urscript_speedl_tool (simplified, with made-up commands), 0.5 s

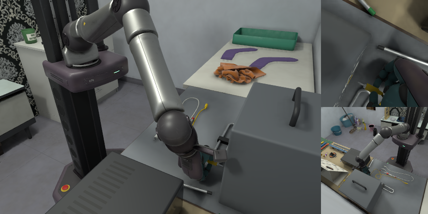R 141 477 483, 63 40 66, -23 91 -34, 1, tips 18 35 106, 19 57 107, 6 45 63, -10 43 56, -22 42 51. Base. Camera 522, -1 52 86, 100 2 0

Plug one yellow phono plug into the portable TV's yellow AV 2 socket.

speedl(in_tool([0.017, -0.003, 0.003, -0.01, 0.00, 0.01]), a=5)
rq_move(255)
set_thumb([0.000, 0.000, 0.000])
set_index([0.000, 0.000, 0.000])
set_middle([0.000, 0.000, 0.000])
set_ring([0.000, 0.000, 0.000])
set_little([0.000, 0.000, 0.000])
set_base([0.000, 0.000, 0.000])
